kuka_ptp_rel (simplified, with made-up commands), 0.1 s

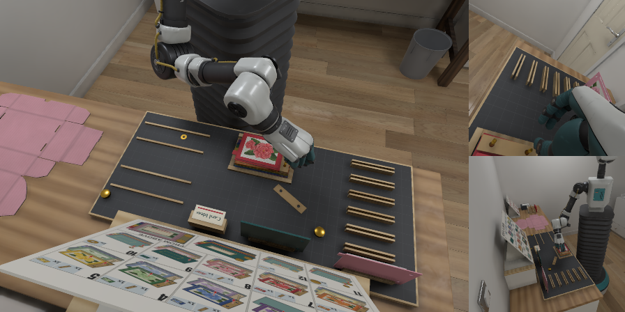R joints 4 23 114 36 -75 -6, 458 -265 108, 4 12 -99, 95 32 7, 19, tips 15 30 125, 23 64 125, 7 63 125, -10 41 66, -22 39 60. Torso joints 428. Base. Camera 648 -627 725, -40 35 -85, 69 73 -3

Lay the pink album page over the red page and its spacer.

PTP_REL {A1 1.41, A2 -0.32, A3 -1.42, A4 -1.71, A5 0.62, A6 3.68}
GRIP(19.2)
